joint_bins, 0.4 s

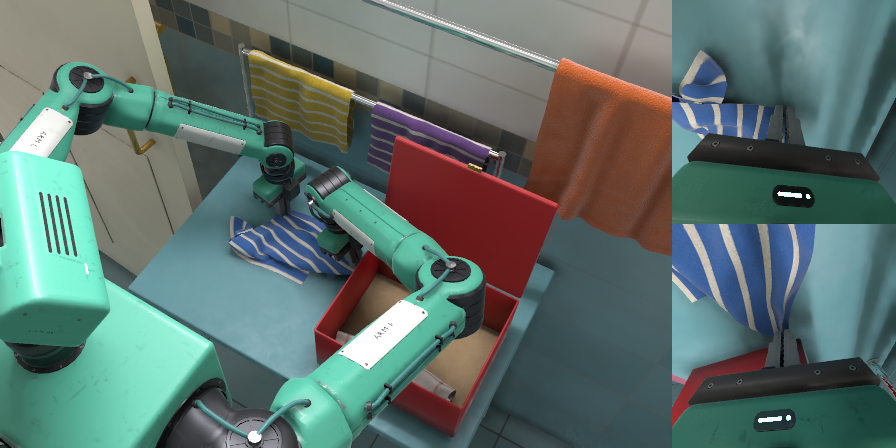R joints 75 13 -104 75 -107 85 -14, 613 -68 32, 0 -27 -96, 99 -14 4, 2. L joints 82 23 -115 73 91 -60 -48, 657 145 13, -1 -1 -100, 98 -18 0, 5. Torso joints 690. Base. Camera -87 -480 1328, 48 31 -82, 53 -85 -1

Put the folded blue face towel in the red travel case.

129 130 130 130 129 127 128 0 130 128 128 131 127 126 132 16 128 128 128 128
